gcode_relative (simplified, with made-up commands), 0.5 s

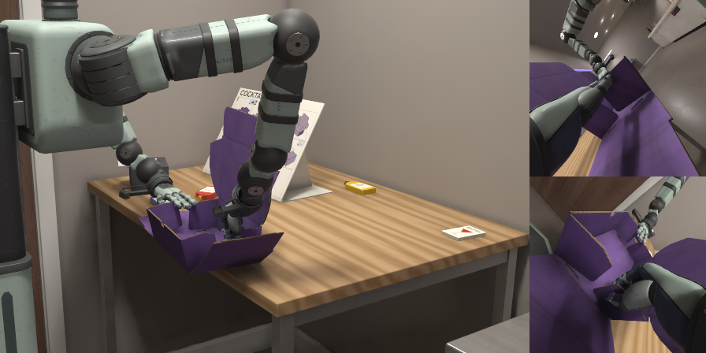R 350 -126 807, 11 4 -99, 11 99 5, 0, tips 15 34 104, 21 44 105, 4 43 104, -10 43 101. L 343 144 777, -2 -56 -83, 3 83 -56, 24, tips 47 -87 62, 23 -120 81, 4 -126 89, -15 -121 82. Base. Camera -357 -1296 1307, 54 81 -25, 83 -55 1

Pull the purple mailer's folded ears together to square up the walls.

T1 G91 G1 X-0.2 Y-0.4 Z-0.1
T2 G91 G1 X5.0 Y-0.2 Z-7.8 A0.0 B0.0 C0.0 S24.9
T2 M100 (thumb) 0.1 0.0 1.0
T2 M100 (middle) 0.0 -0.8 -0.2
